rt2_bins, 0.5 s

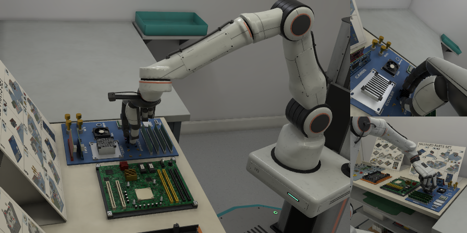R 552 -285 41, 0 1 -100, -34 -94 -1, 21, tips 22 45 176, 33 87 178, 9 87 178, -15 61 79, -31 59 73. Base. Camera 1210 690 791, -56 -66 -49, -80 60 11

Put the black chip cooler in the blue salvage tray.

0 127 128 125 128 128 129 243 128 127 128 128 128 128 128 129 128 128 128 128 128 128 128 128 128 128
